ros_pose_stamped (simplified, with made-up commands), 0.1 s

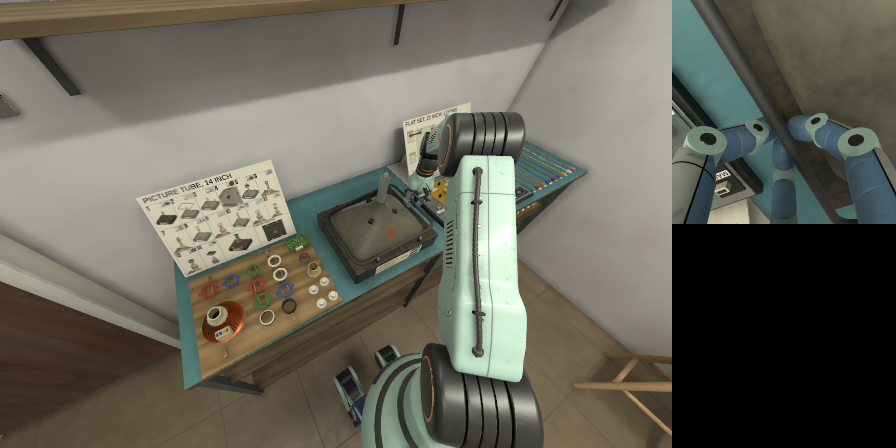R 455 -381 108, 0 1 -100, 83 56 1, 7, tips 0 -11 146, 10 6 147, -10 6 147. Base. Camera 42 175 739, 56 -29 -77, -46 -89 0
pose: {position: {x: 0.4551, y: -0.3806, z: 0.1077}, orientation: {x: -0.469, y: -0.883, z: -0.004, w: 0.001}}
gripper: {position: 0.0068}
thumb: {thumb_x: 0.0000, thumb_y: -0.0115, thumb_z: 0.1465}
index: {index_x: 0.0098, index_y: 0.0058, index_z: 0.1466}
middle: {middle_x: -0.0100, middle_y: 0.0056, middle_z: 0.1466}
base: {forward: 0.0000, left: 0.0000, turn_left: 0.000}

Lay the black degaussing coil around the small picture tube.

pose: {position: {x: 0.4545, y: -0.3816, z: 0.0967}, orientation: {x: -0.469, y: -0.883, z: -0.004, w: 0.000}}
gripper: {position: 0.0056}
thumb: {thumb_x: 0.0000, thumb_y: -0.0114, thumb_z: 0.1464}
index: {index_x: 0.0093, index_y: 0.0051, index_z: 0.1462}
middle: {middle_x: -0.0089, middle_y: 0.0055, middle_z: 0.1467}
